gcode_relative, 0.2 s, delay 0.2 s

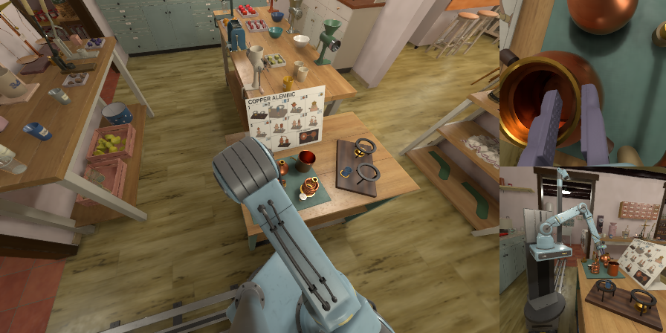R 311 493 864, 64 -1 -77, -3 -100 -1, 20. Camera -12 234 1549, 37 38 -84, 72 -70 0

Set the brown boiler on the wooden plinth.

G91 G1 X0.3 Y0.2 Z-0.1 A0.0 B0.0 C0.0 S0.0
